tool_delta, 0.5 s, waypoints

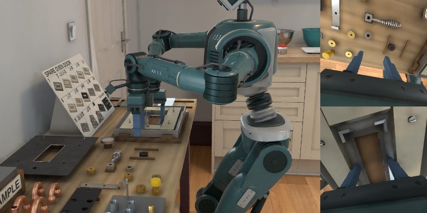R -43 523 1614, 0 100 0, -99 -1 15, 69. L -75 430 1233, 0 100 0, 15 0 99, 53. Base. Camera 558, -1 28 96, 100 2 0

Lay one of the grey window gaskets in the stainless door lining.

R500499491499500500515 L500500500 B500500500
